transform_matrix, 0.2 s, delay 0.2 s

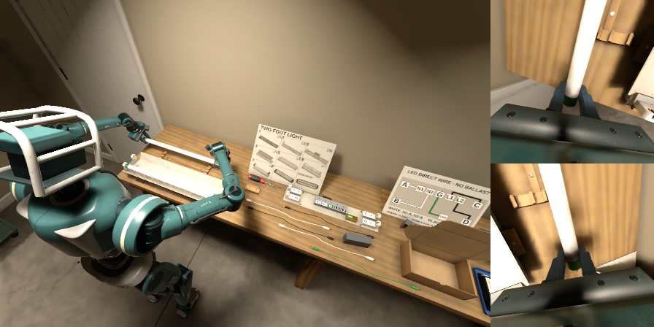R 598 -198 86, 30 6 -95, 95 0 30, 25. L 602 338 87, 30 -8 -95, -95 0 -30, 25. Base. Camera -117 -601 1050, 61 23 -76, 37 -93 1
right matrix: -0.014 0.953 0.304 0.598 0.998 -0.003 0.055 -0.198 0.054 0.304 -0.951 0.086; gripper: 0.025
left matrix: -0.026 -0.953 0.300 0.602 -0.997 0.002 -0.081 0.338 0.077 -0.301 -0.950 0.087; gripper: 0.025
base: 0.000 0.000 0.000

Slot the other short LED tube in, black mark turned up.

right matrix: -0.015 0.953 0.302 0.516 0.998 -0.002 0.056 -0.223 0.054 0.302 -0.952 0.111; gripper: 0.000
left matrix: -0.034 -0.954 0.299 0.519 -0.996 0.009 -0.086 0.314 0.079 -0.301 -0.950 0.111; gripper: 0.000
